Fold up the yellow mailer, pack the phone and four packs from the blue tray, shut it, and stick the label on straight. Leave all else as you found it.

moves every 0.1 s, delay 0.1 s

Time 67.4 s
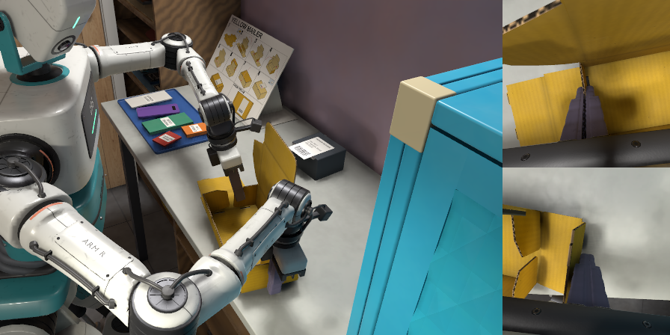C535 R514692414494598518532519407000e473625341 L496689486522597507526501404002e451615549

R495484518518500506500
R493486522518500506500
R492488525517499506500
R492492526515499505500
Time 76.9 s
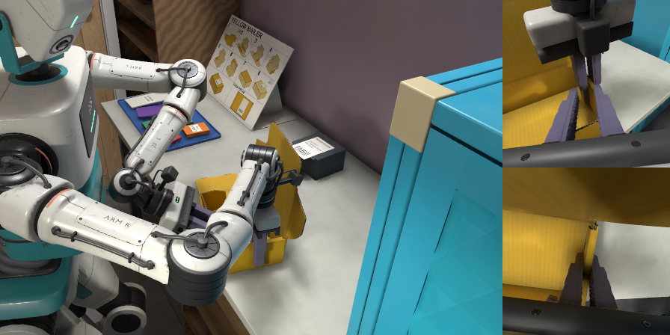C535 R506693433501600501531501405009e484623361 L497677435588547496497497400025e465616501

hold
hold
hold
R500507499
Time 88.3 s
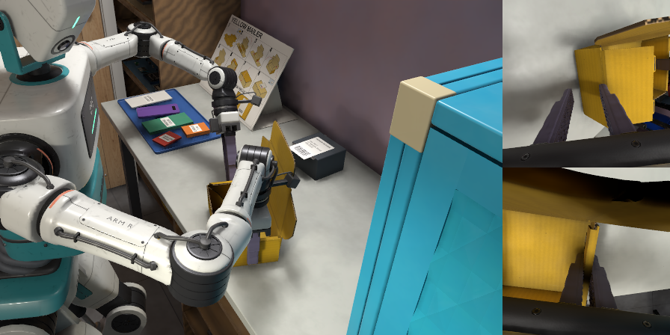C535 R503694435500600502519502402009e484624361 L492682492511585449518447417042e427615571

L504509475524501506500
L504513475524501505500
L504521476520502505500e547488454
R502502500500500500500 L502502500495500500500e493503506
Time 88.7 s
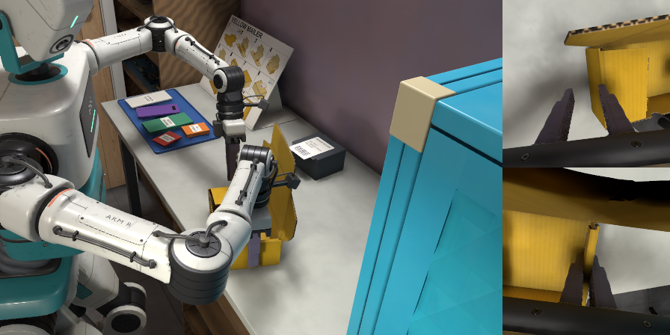C535 R504694434501600499519499402009e484624362 L492681491504599485521485403039e445604556

L502502500486498497500e477513523
L502502500495498497495
hold
L501500497
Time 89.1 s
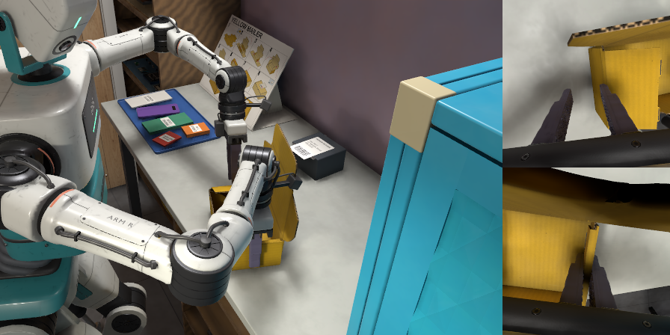C535 R504694433501600499519499402009e484623361 L492682492505597478520478405045e440607562

L501501498498499500500
R500502503 L501501499499499500500
hold
R500502502 L501501498500500500460
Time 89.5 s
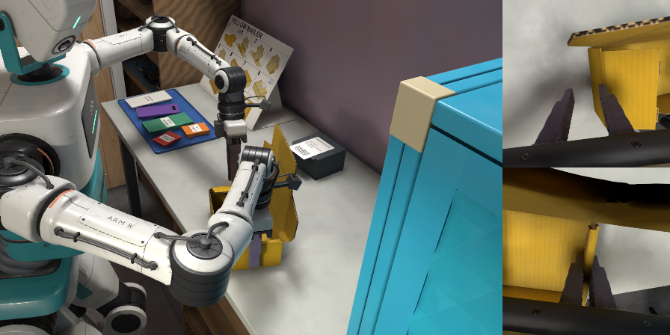C535 R504694433500600499519499402009e484623361 L492682492505597477521477405040e439608562

L501510491507500502500
L501526484519500505500
R500502501 L500535488520500505500
L501519496509500501500
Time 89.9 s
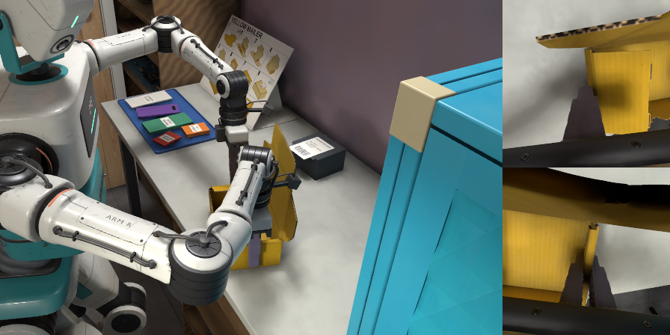C535 R504694434501600499519499402009e484623361 L493685488501600491522491403000e448607554

L498512501
L498509502
L498508502
hold
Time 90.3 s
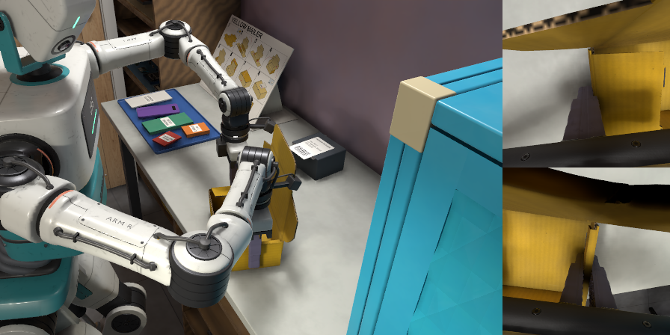C535 R504694433501600499519499402009e484623361 L493689488501600498522498402000e451607550

hold
L499506502501500501500
hold
L499503501499500500500
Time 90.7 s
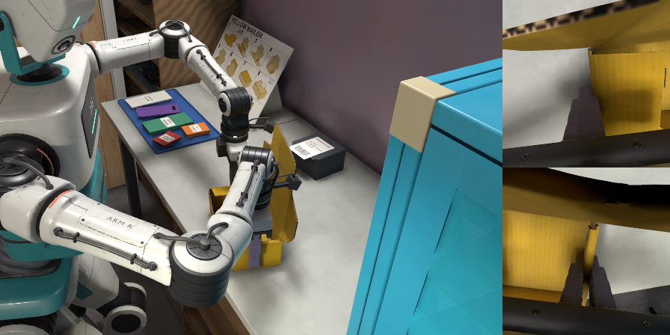C535 R504694433501600499519499402009e484623361 L493690488500600498522498402000e451607550

R500503503 L500497499494501499500
L500491497488502498500
R500504502 L500486497484501497500
R500505500 L500484498482500496500
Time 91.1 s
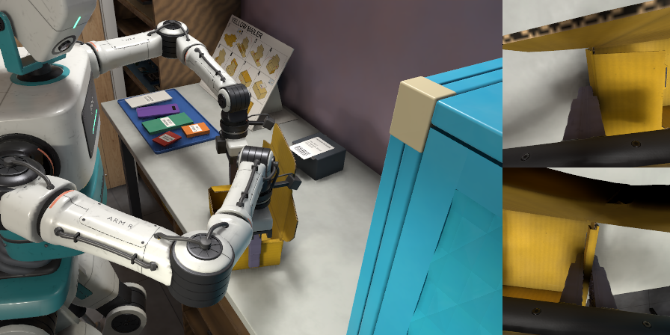C535 R504694434500600502519502402009e483624360 L493688488502599487520486403000e444609557

L500483500481500495500
L500484503481500496500
L500486504482500496500e469509522
L500489504483500496500e470508519
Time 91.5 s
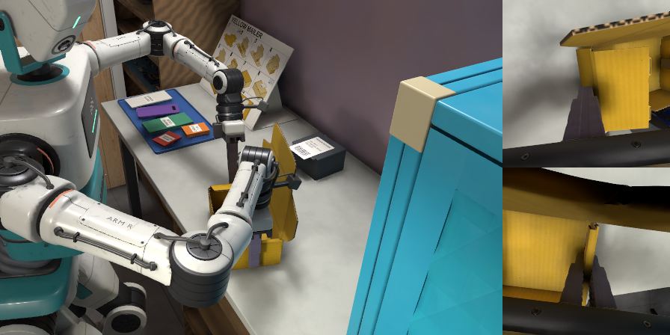C535 R504694434501600499519499402009e484623362 L492681489508591460518459411000e431613569

L500492504485500497500
L500496503489500498500
L500499501
hold
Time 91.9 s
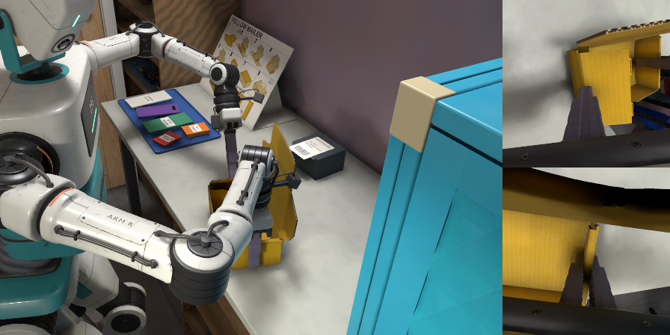C535 R504694434501600499519499402009e484623362 L492678490511582444516442420000e424616573

hold
hold
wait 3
L499501500
hold
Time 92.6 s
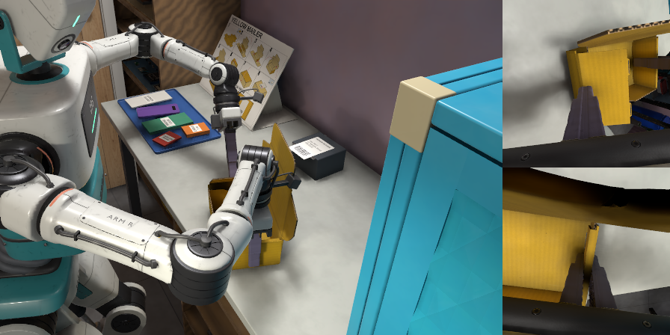C535 R504694434501600499519499402009e484623362 L492678490512581443516442420000e424616573

hold
hold
hold
L500501500500500500540
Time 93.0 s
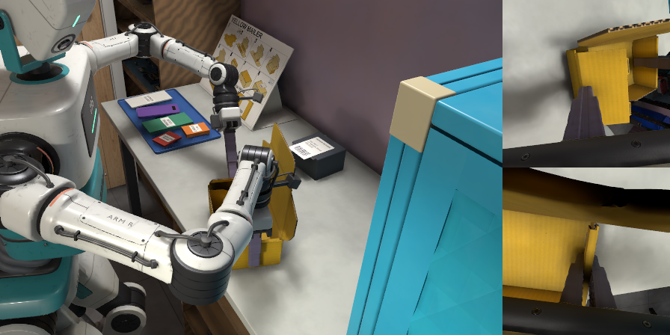C535 R504694434501600499519499402009e484623362 L492678490512581443516442420000e424616573

L500501500500500500540
L500500500500500500540
L501500500500500500538
L501500500
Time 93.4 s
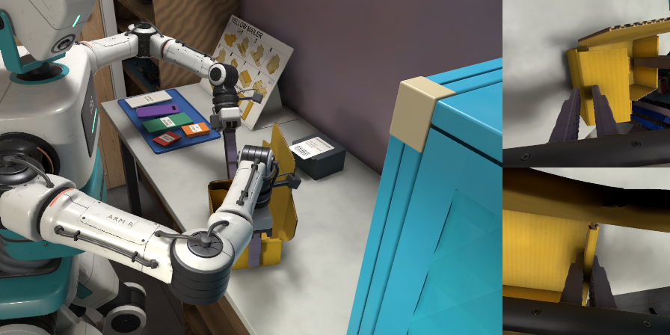C535 R504694434501600499519499402009e484623362 L492678490512581443516442420030e424616573

hold
hold
L502500496
L503501490500501501500
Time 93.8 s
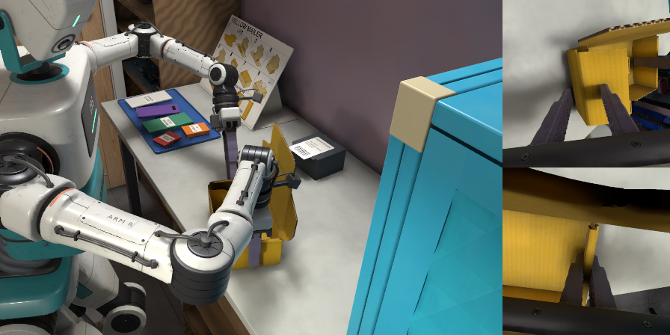C535 R504694434501600499519499402009e484623362 L492678490512581443516442420046e424616573

L504503485501501501500
L505505481502500500500
L504503485502500500500
L502501494
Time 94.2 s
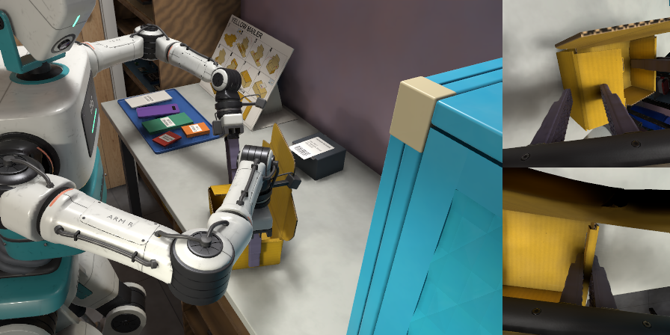C535 R504694434501600499519499402009e484623362 L493679483511583445516444419046e429617570

hold
hold
hold
hold
L502505497506500502500
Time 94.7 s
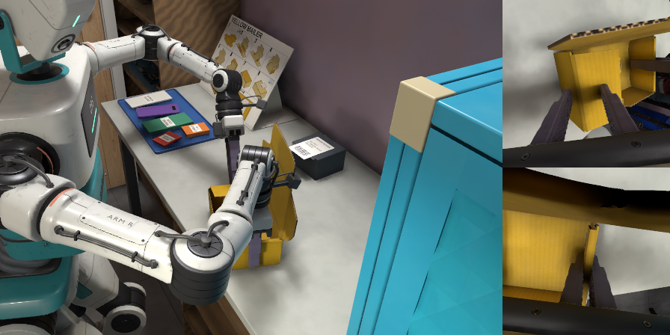C535 R504694434501600499519499402009e484623362 L494679483511583445516444419046e430616569

L503509495513500503500
L503511495517500503500e528485480
L502512498518500504500e530483476
L502512500520500505500
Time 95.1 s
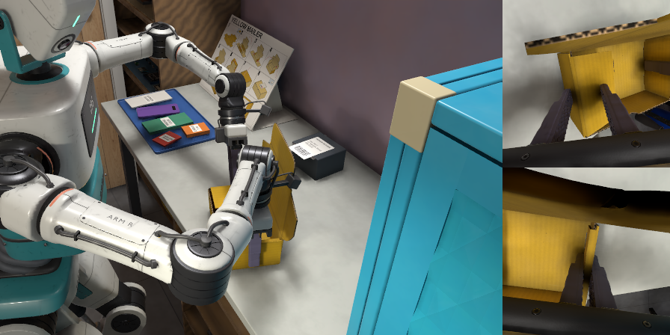C535 R504694434501600499519499402009e484623362 L494683481507592462518462409046e438613563

L502512500521500505500
L502511499519500504500
L501509500516500503500
L501505501509500501500
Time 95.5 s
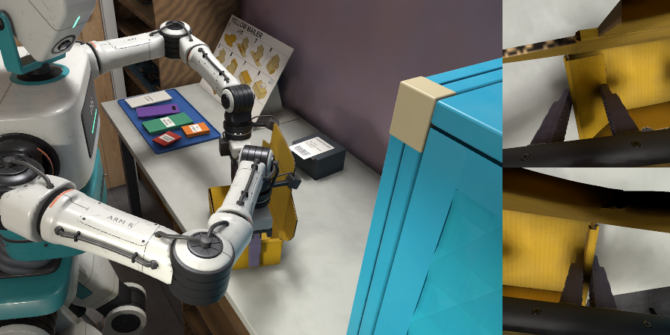C535 R504694434501600499519499402009e484623362 L495688481500600494519494402046e453606546

L501502500503500500500
hold
L500501500
L500502500500500500490
L499504502502500501490
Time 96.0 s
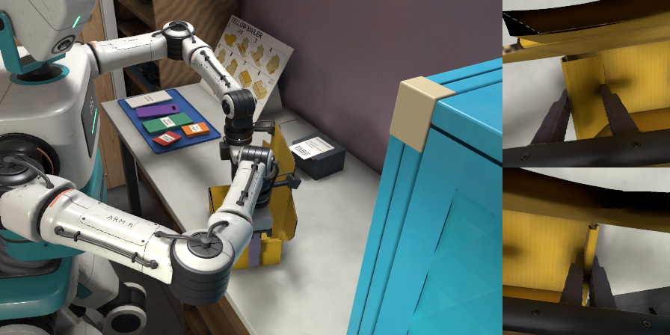C535 R504694434501600499519499402009e484623362 L495688481501600496519496402046e454606545

L498506505503500501490
L498506507502500501490
L498506508501500500464
L498504507
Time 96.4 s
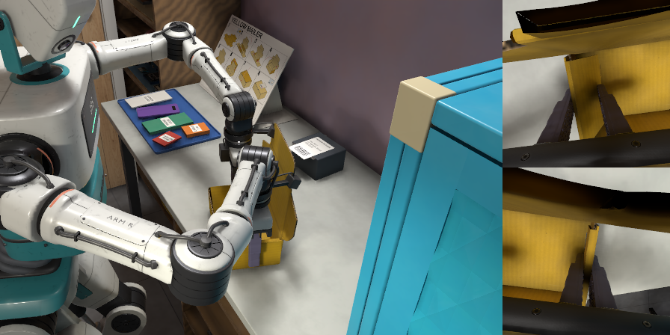C535 R504694434501600499519499402009e484623362 L495690483500600499519499402037e454606545

L499502505
hold
hold
hold
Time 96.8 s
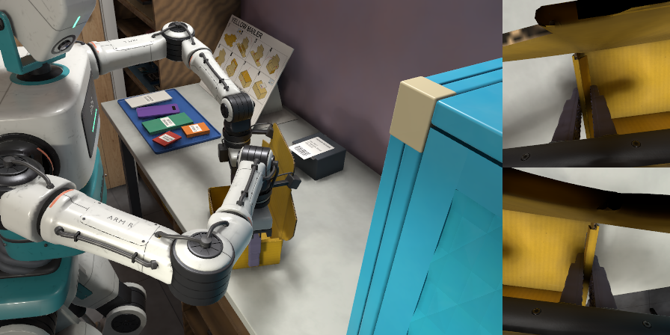C535 R504694434500600500519500402009e484623362 L494691485500600500519500402009e453607546

hold
L501500499
hold
hold
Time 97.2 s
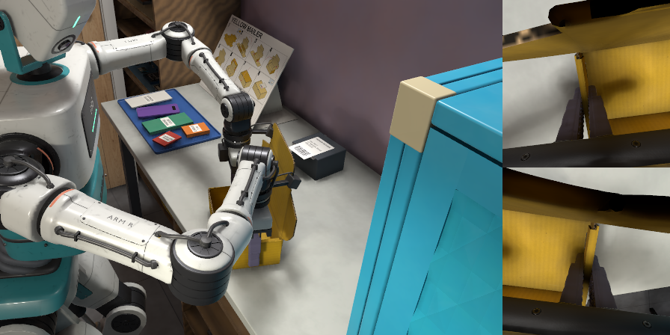C535 R504694434500600500519500402009e484623362 L494691485500600500519500402008e453607546

hold
hold
hold
R501504498499500500540 L500501499499500500508
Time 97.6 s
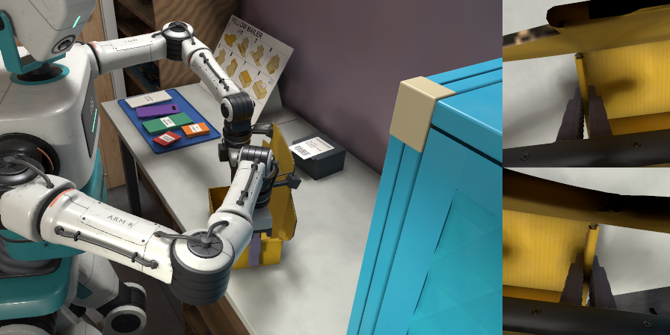C535 R504694434500600500519500402009e484623362 L494691485500600500519500402008e453607546

R501504498499500500540
R501503498499501500540
R501502498499501500540 L501502499500500500508
R501500500500500500537
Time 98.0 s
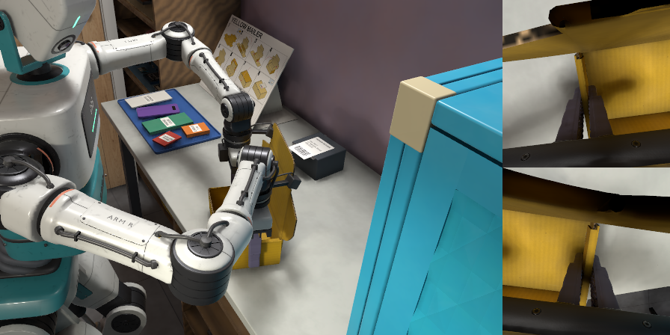C535 R504695434500600499519499402023e484623362 L494691485500600500519500402009e453607546

R500495500 L500503500
R501481500 L500504500
R501465501 L500505500
R500458501
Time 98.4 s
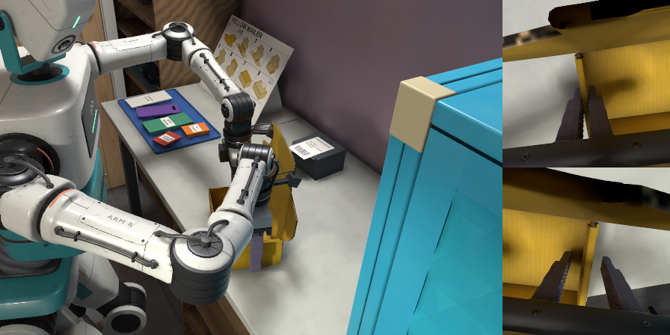C535 R504689434500600499519499402049e484620362 L494691485500600500519500402009e453607546

R500459500
R500475500
R501492500
hold
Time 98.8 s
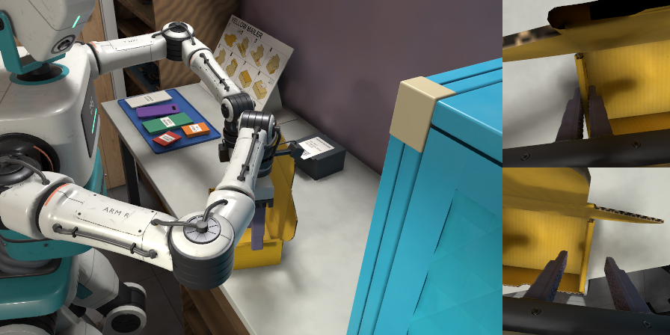C535 R504675434501600499519499402060e485615362 L494691485500600500519500402009e454607546

hold
hold
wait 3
R500501501
hold
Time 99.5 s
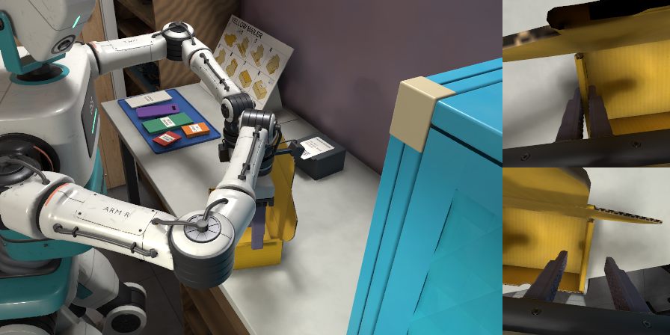C535 R504675434500600499519499402060e485615362 L494691485500600500519500402009e454607546

hold
hold
R494499514504497491500
R486498528508493481500
R483496533509492477500
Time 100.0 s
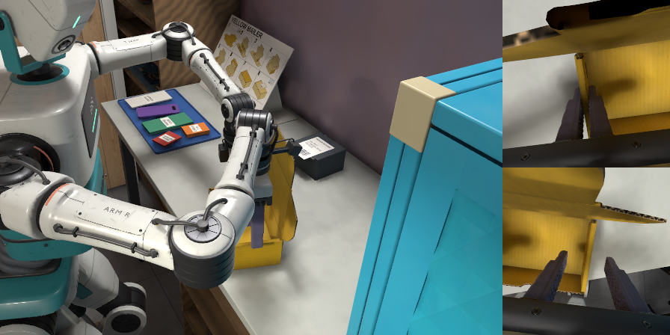C535 R503675437506600501520500402060e485615362 L494691485500600500519500402009e453607546

R483496534509492478500e503499512
R483495534509492478500e505499515
R483495533509492478500
R486496533509492479500
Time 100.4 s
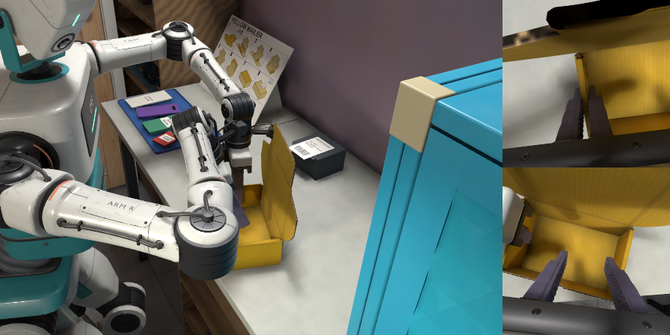C535 R494672453543588519535503406060e487616370 L494691485500600500519500402009e454607546

R490497535510492478500
R494499535510492478500
R496501534509492479500e500512531
R498508527507493483500e498513525
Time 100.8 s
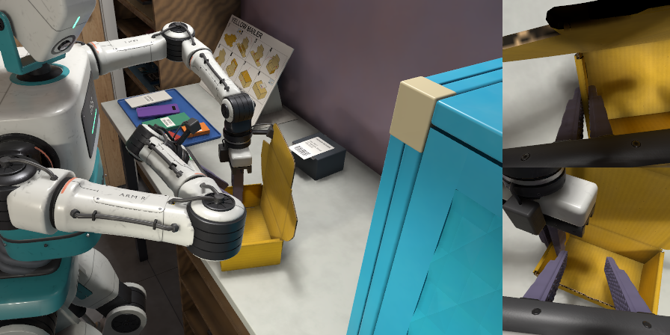C535 R490671469566566536547502412060e488621384 L494691485500600500519500402009e454607546

R499516518505496489500e497515517
R500518509503498494500 L500506501
R500516503 L500507501
R500516500 L500508501
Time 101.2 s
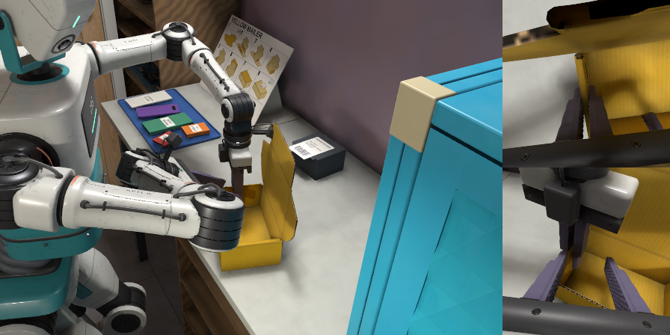C535 R489676476573552544552501414060e487627389 L494691485500600500519500402009e453607546

R500519499 L500508500500499501509
R500520499 L500508500
R500520500 L500508500
R500520500 L500509500
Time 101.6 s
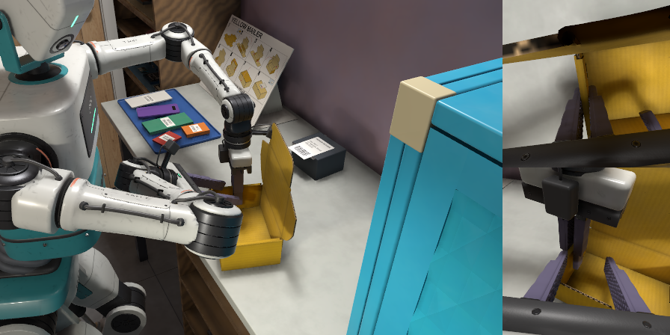C535 R489678476574549546551503414059e487629388 L494692485500600499520499402010e453608546

R501520499 L500509500
R501521499
L500508500
L500508500
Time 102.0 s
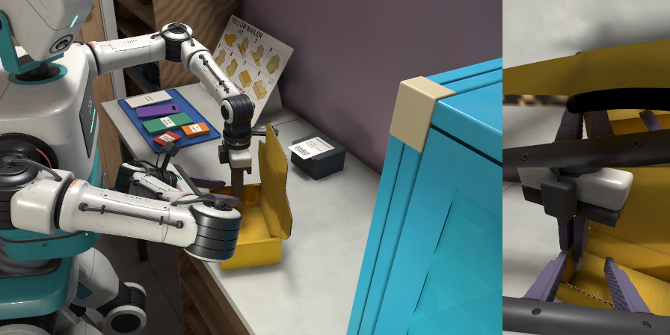C535 R489678476574548547552505414059e486629387 L494692485500600499520499402010e453608546

hold
hold
R502498496489497504500e504482500 L500507500501500501490
R504477492486494505500e508462489
R506471485483488504500 L500506501500500500500
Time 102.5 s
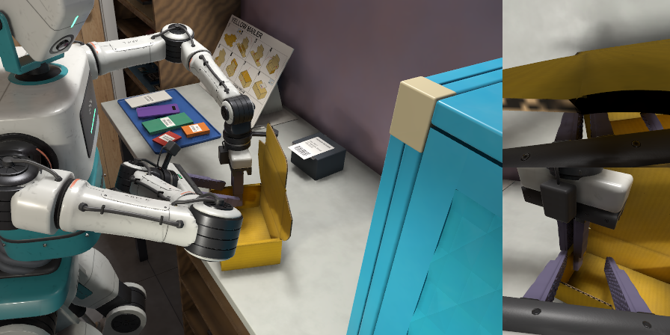C535 R490677475572551547553503415060e487627386 L494693485500600500520500402010e453608546

R507478479480483505500
R508487477480481506500
R509489477481480506500
R509484478481480506500
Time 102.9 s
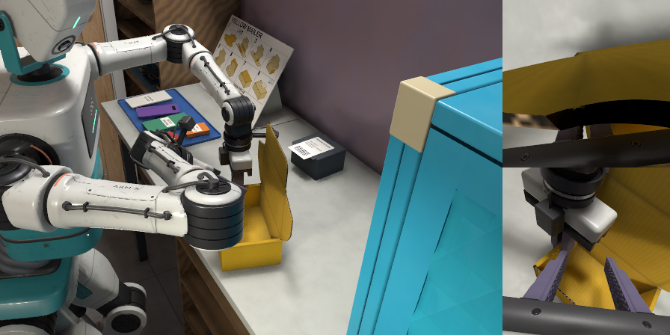C535 R492668467557569545572486432060e487607370 L494693485500600499520499402009e453609546

R509478480481481507500
R510467484481481507500
R510457486480481506500
R509452487480480506500
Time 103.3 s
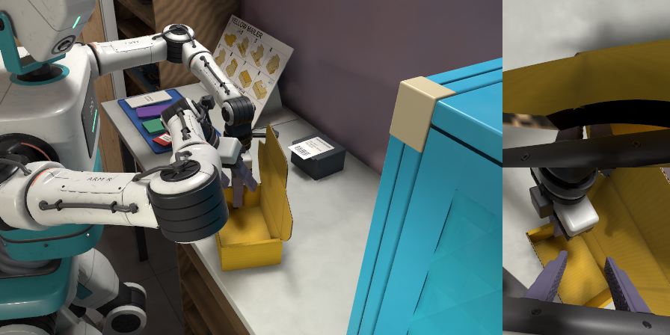C535 R497654457534587535591478465060e480586359 L494693485500600499520500402009e454609546

R510451488480480507500
R514453489481480507500
R518460491481481506500
R529481497483483505500e503489541
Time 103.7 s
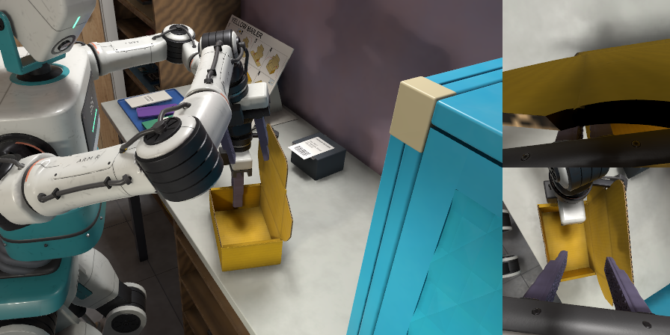C535 R503632452517597516599483501060e479577370 L494693485500600499520500402009e454609546

R537506503486487505500
R529533503491493504500
R515548501496497503500
R507534499
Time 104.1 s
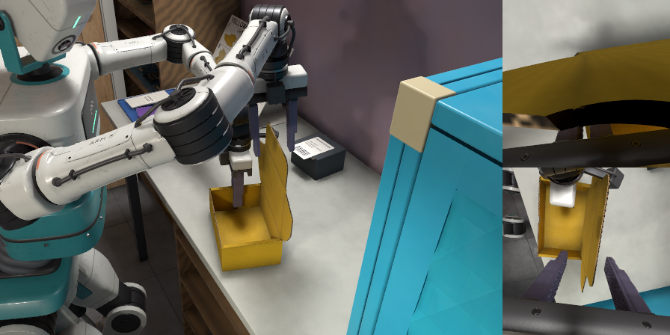C535 R514635453507600502598493519060e482579382 L494693485500600499520499402009e454609546

R502512499
R500502500
hold
R501501500500500500460
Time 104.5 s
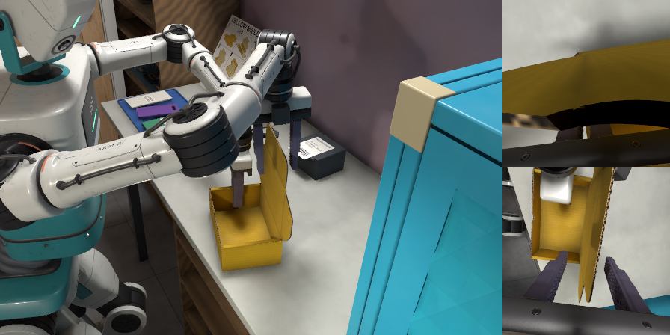C535 R516643453506600501598494520060e484584382 L494693485500600499520499402009e453609546

R501502500500500500460
R501502500500500500460
R500502500
R501502500500500500460
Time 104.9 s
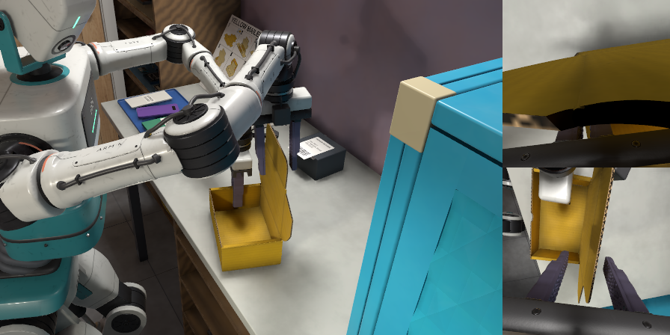C535 R516644453506600501598493520035e484584382 L494693485500600499520500402009e454609546

R509501502500500499473
R518500504500500498500e499498507
R526504506501500495500
R532508507502500492500
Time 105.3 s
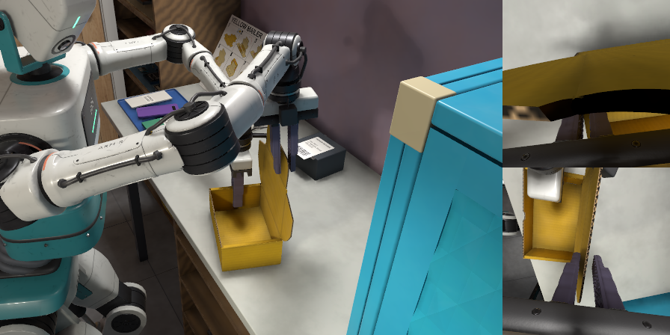C535 R521644454509600502598491520011e484584384 L494693485500600499520500402009e454609546

R534514507502501489500
R533520507503501486500
R528525506503500486500
R524527504503500486497e502507492
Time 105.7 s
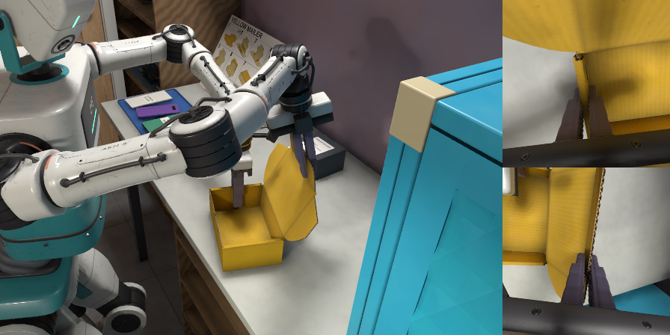C535 R535649457525597505595474519007e485587385 L494693485500600500520500402009e454609546

R518525503502500488500
R513520502502500492505
R506513501
hold
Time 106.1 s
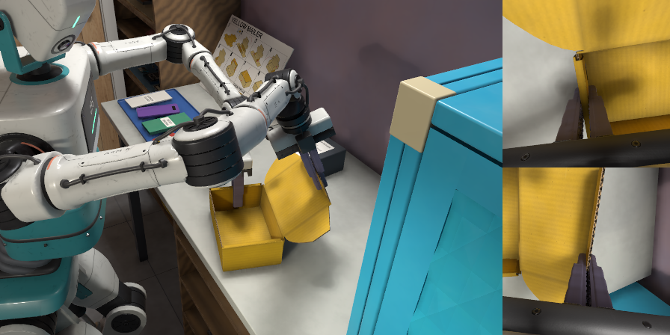C535 R542658458539592508590460518003e486590384 L494693485500600500520500402009e454609546

hold
R500500500 L500500500500500500500
hold
R501501500
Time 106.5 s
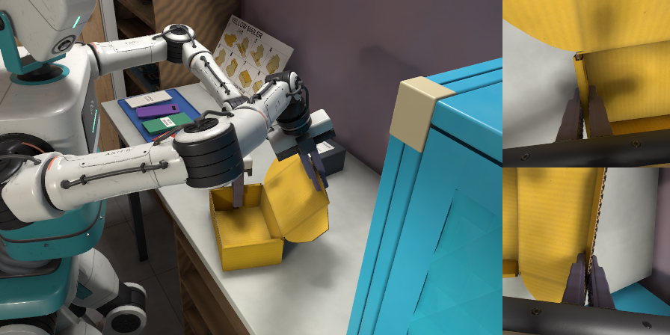C535 R542658458539592508590460518006e486590383 L494693485499600499520500402009e454608546

hold
hold
R500500500500500499540 L500500500500500499540
R498497500500500500540 L500500500500500499540
R486482497499500505540 L501499500500500499540
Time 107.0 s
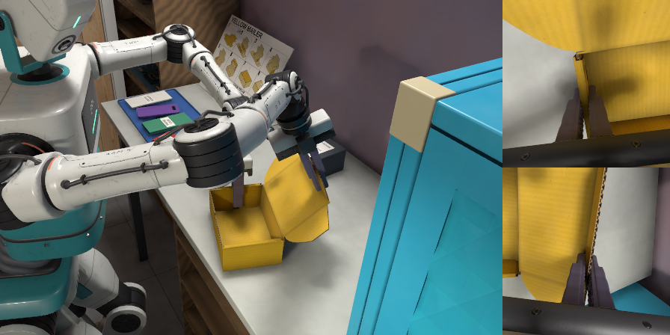C535 R541657458539592508590461518005e486590383 L494693485499600499520500402015e454609546

R472465493498500509540 L501494501500500500540
R468455493498500509538 L500473501500500500540
R471454492498500508500e491476496 L497452504500500499538
R476461481500500509500 L489452517500499500500
